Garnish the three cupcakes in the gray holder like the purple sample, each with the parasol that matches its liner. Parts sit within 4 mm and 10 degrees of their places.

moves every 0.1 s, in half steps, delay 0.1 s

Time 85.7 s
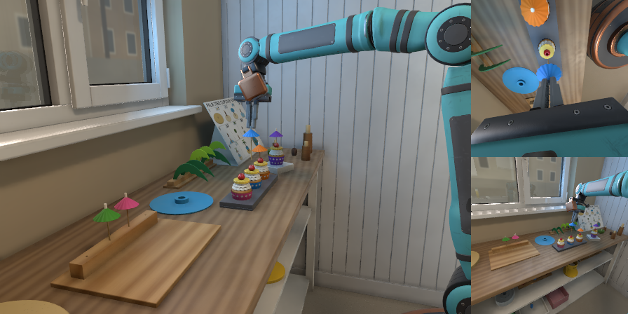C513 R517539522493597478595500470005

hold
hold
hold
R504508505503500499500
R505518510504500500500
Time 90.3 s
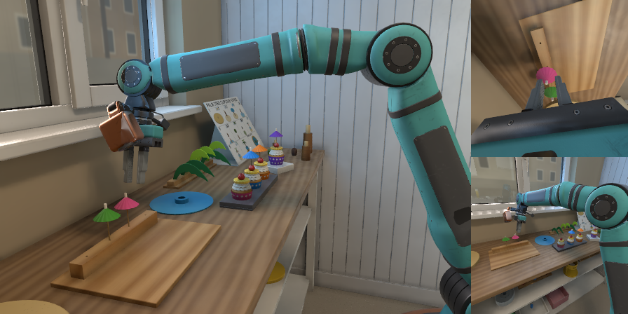C513 R444558440492597476595500470023

R487500483
hold
hold
hold
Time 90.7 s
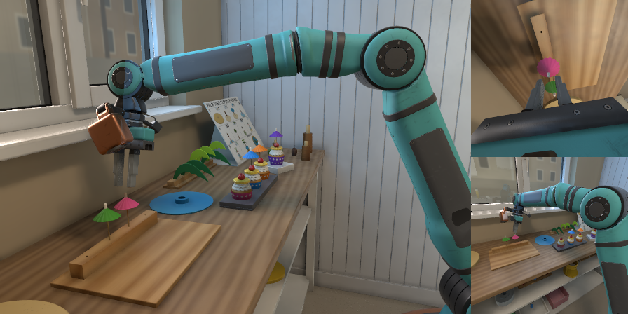C513 R442558438492597475595500470023

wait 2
R503498502
R505498503
hold
R503496502
hold
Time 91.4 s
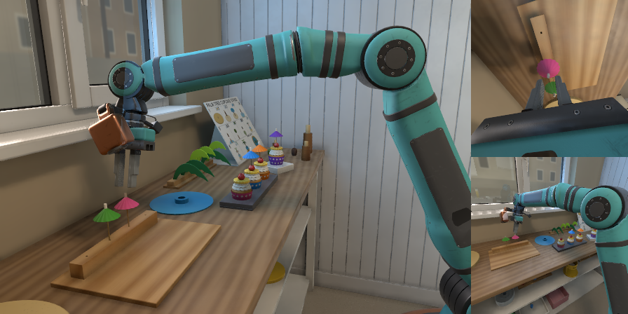C513 R443558438492597475595500470023

hold
R504510500500500500497
R506522501
R504530500
R504524500
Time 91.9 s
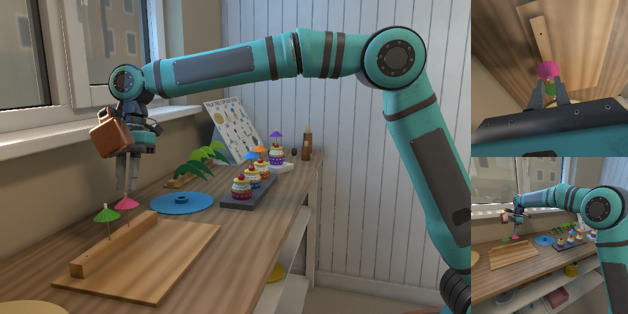C513 R443561438492597475595500470020

R503514499
hold
R502496501500500500497
R502496501
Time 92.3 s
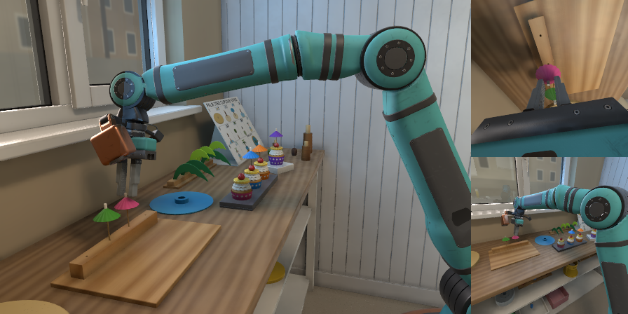C513 R443564438492597475595500470017

R502496501500500500497
hold
R503496499500500500497
hold
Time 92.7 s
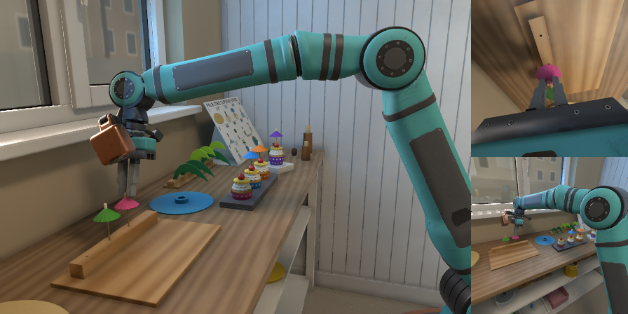C513 R443564438493597475595500470011

R503496499500500500497
hold
R503498502501500503497
hold
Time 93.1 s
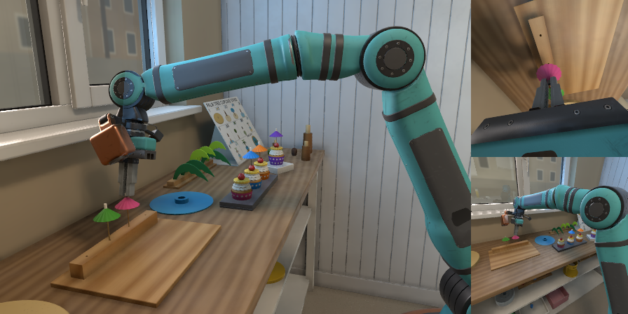C513 R443563438493597475595499470005

hold
R502498501500500500500
hold
R503498499500500500508
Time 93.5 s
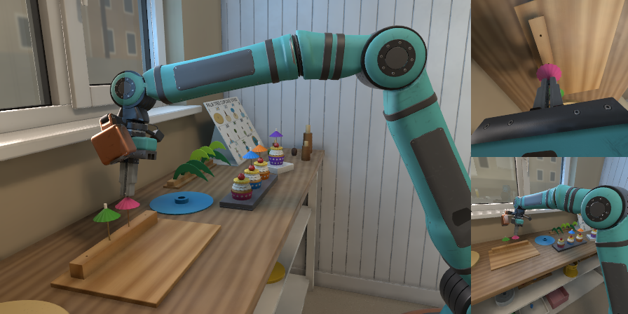C513 R443563438492596475595500470004

hold
hold
hold
hold
R502474501
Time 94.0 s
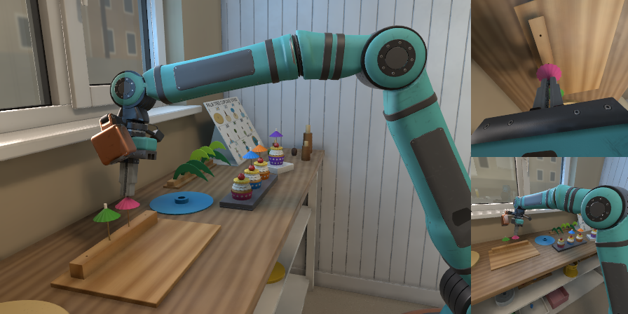C513 R443563438492596475595500470005

R503448502
R516424512
R534418528
R560426554501500498500
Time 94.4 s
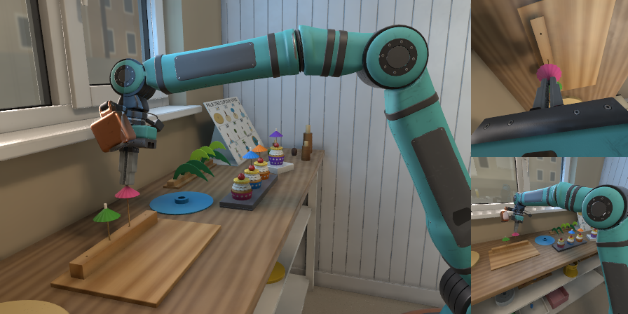C513 R444555439492596475595500470005

R583440575
R599456588503500499500
R604462593503500499500
R604468593
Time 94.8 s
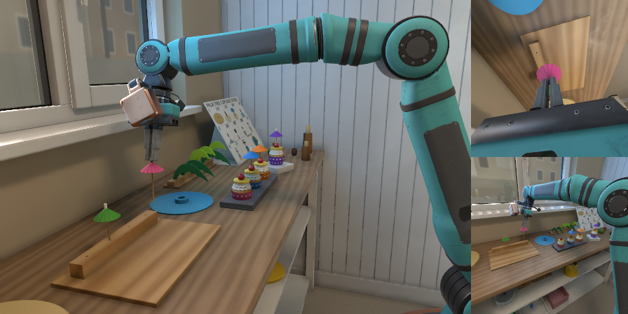C513 R458546452492597476595500470005

R604472593504500498500
R604476593
R606476595
R608478596503500499500
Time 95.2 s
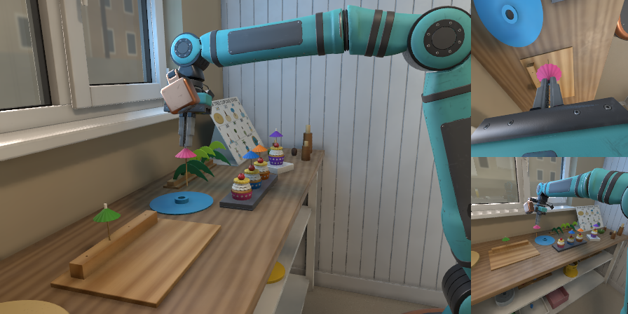C513 R476541468493597477595500470005

R607482597
R605486596504500498500
R604490593
R595496585503500499500
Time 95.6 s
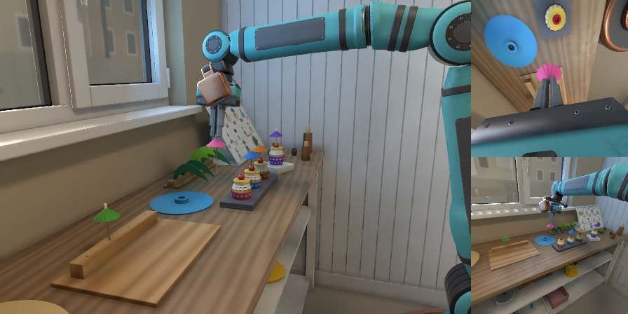C513 R494538485493597478595500470005

R582500572503500499500
R555504551
R533504530
hold
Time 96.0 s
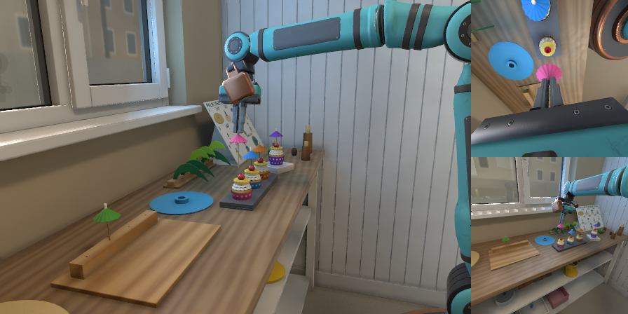C513 R507538497493597479595501470005

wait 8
R501498498
hold
hold
R504508505
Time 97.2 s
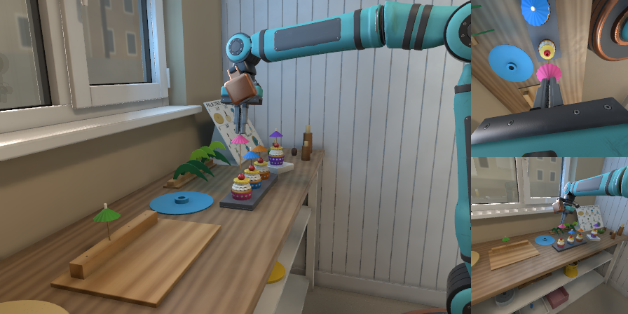C513 R508539497493598479595500470005

R505518510502500501500
R507526511
R504528505
R504536500
